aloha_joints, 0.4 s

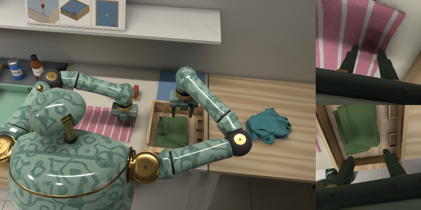R joints 135 75 -100 121 152 -127 88, 419 -347 192, 0 0 -100, 9 -100 0, 59. L joints 116 -8 -112 81 129 -83 108, 468 -94 26, 1 1 -100, 0 -100 -1, 41. Torso joints 203. Base. Camera -398 -320 1213, 64 6 -77, 11 -99 2
[2.025, -0.141, -1.953, 1.419, 2.249, -1.440, 1.889, 0.37, 2.355, 1.302, -1.748, 2.113, 2.655, -2.224, 1.531, 0.54, 0.203, 0.000, 0.000, 0.000]

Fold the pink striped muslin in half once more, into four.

[2.007, -0.144, -1.962, 1.413, 2.230, -1.428, 1.885, 0.37, 2.357, 1.303, -1.748, 2.113, 2.657, -2.227, 1.532, 0.54, 0.203, 0.000, 0.000, 0.000]
